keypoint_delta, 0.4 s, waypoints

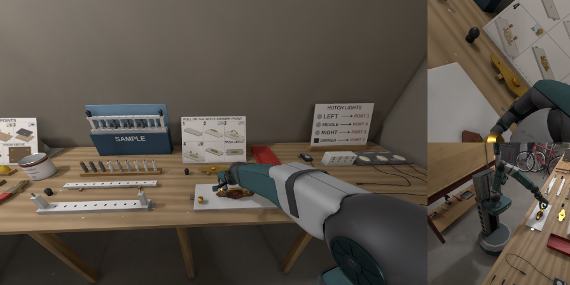R 42 546 469, 0 100 0, -27 0 96, 10, tips 13 29 125, 16 65 126, 7 44 70. Base. Head 12 31. Camera 1451, 0 52 86, 100 0 0

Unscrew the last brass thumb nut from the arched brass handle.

R500500500498500510503500491t496517497i508484496m500500500 B500500500 E500501
